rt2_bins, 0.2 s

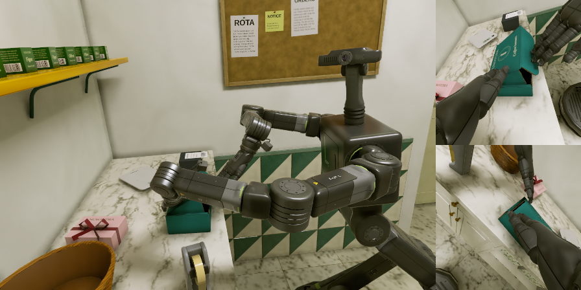R 419 75 119, -14 -5 -99, 94 32 -14, 29, tips 55 104 74, 27 143 97, 5 152 103, -18 145 97, -39 121 88. L 577 216 101, -32 -6 -94, -47 87 11, 29, tips 56 -104 74, 26 -142 98, 4 -154 102, -18 -145 98, -40 -123 85. Base. Camera 420 964 608, 7 -94 -34, -100 -5 -7

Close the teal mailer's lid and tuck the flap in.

0 140 130 124 128 128 128 175 128 128 128 128 128 128 127 128 128 128 128 128 128 128 128 127 128 129 128 129 127 180 128 128 128 128 128 128 128 128 128 128 128 128 128 128 128 128 128 128
